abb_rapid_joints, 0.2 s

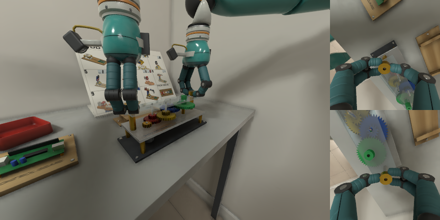R joints 97 82 -63 119 95 -89 63, 454 -252 864, 1 0 -100, 100 -4 1, 13, tips 0 -16 128, 12 13 129, -12 14 130. L joints 124 33 -81 104 -82 83 81, 397 -59 865, -1 1 -100, 96 -29 -1, 13, tips 0 17 129, 12 -14 130, -12 -14 130. Torso joints 377. Base. Camera 180 -38 941, 86 -38 -34, -40 -91 0
T_ROB_R: MoveAbsJ [96.8,82.2,-63.0,119.2,94.7,-88.6,62.7], vmax, fine, tool0;
T_ROB_R: g_MoveTo 13.1;
T_ROB_R: Set_thumb [0.0,-16.2,128.1];
T_ROB_R: Set_index [11.5,13.4,129.4];
T_ROB_R: Set_middle [-11.5,14.5,129.8];
T_ROB_L: MoveAbsJ [123.6,32.9,-81.4,104.4,-81.8,83.4,80.9], vmax, fine, tool0;
T_ROB_L: g_MoveTo 13.2;
T_ROB_L: Set_thumb [0.0,16.7,128.7];
T_ROB_L: Set_index [11.5,-13.5,129.8];
T_ROB_L: Set_middle [-11.5,-13.7,129.5];
Set_torso [376.9];
Set_base [0.0,0.0,0.0];

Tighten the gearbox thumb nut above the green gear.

T_ROB_R: MoveAbsJ [96.7,82.3,-63.1,119.2,94.6,-88.6,62.7], vmax, fine, tool0;
T_ROB_R: g_MoveTo 0.0;
T_ROB_R: Set_thumb [0.0,-0.8,119.2];
T_ROB_R: Set_index [11.5,-0.1,122.2];
T_ROB_R: Set_middle [-11.5,0.0,122.6];
T_ROB_L: MoveAbsJ [122.4,32.6,-80.0,104.6,-82.8,84.9,53.9], vmax, fine, tool0;
T_ROB_L: g_MoveTo 0.0;
T_ROB_L: Set_thumb [0.0,0.6,118.7];
T_ROB_L: Set_index [11.5,-0.3,122.3];
T_ROB_L: Set_middle [-11.5,-0.4,122.5];
Set_base [0.1,0.1,0.0];
